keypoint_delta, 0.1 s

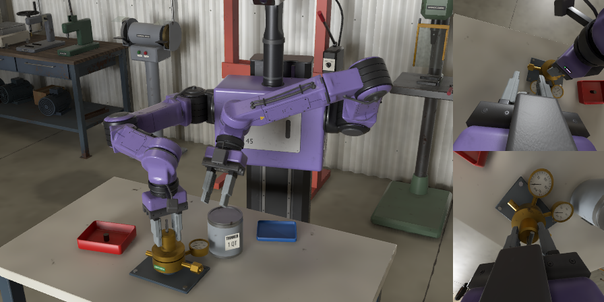R -154 694 1100, 0 100 0, 88 0 48, 39. L -38 608 1125, -26 77 -59, -91 0 41, 38. Base. Camera 1607, -1 39 92, 100 2 0

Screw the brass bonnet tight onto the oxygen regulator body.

R500500501504500536497500463 L500501500 B500500500
